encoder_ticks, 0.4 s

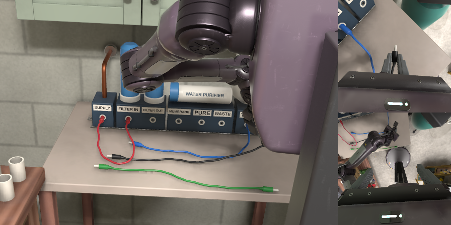R joints 163 -3 -116 82 -80 75 163, 374 43 588, 0 0 -100, 0 -100 0, 110. L joints 47 33 -72 94 -52 -36 80, 491 30 71, 30 -30 -91, -70 -71 0, 13. Torso joints 847. Base. Camera -613 203 686, 89 10 -44, 14 -99 4
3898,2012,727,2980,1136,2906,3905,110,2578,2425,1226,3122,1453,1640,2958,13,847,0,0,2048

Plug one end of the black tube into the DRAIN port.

3897,2013,729,2981,1136,2905,3906,110,2586,2314,1258,3011,1440,1538,3104,0,847,0,0,2048
